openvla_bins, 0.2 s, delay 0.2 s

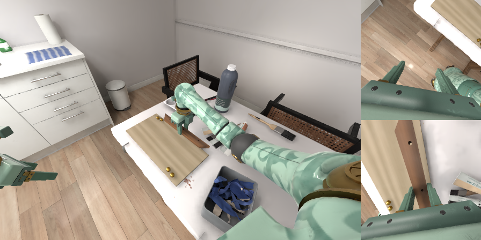R 12 47 705, -2 72 69, 72 -47 51, 32. L -429 157 450, 14 38 91, 94 25 -25, 80. Base. Head -29 44. Camera 1364, 0 -72 -69

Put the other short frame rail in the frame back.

166 144 112 128 129 127 0 128 128 128 128 128 128 185 128 128 128 128 128
